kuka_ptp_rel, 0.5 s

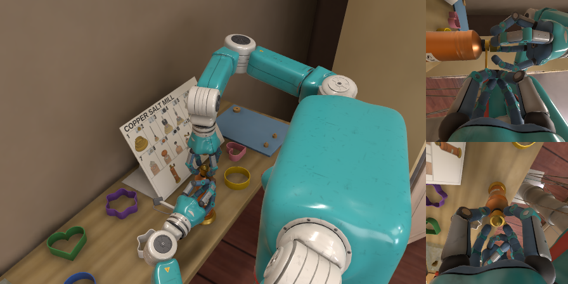R joints 93 38 -72 117 -82 89 132, 339 -63 1024, 0 0 -100, -83 56 0, 36, tips 0 -25 123, 24 0 123, 0 24 123, -24 0 123. L joints 20 30 -35 118 -64 48 -22, 302 -5 1019, -17 -98 9, 70 -5 71, 6, tips 0 10 123, 10 0 124, 0 -10 123, -9 0 123. Torso joints 459. Base. Camera 56 627 1697, 28 -74 -62, -93 -36 1

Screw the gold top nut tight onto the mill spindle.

R: PTP_REL {A1 -2.25, A2 -1.28, A3 2.72, A4 -0.17, A5 -1.21, A6 2.83, A7 -63.42}
R: GRIP(36.5)
L: GRIP(6.5)
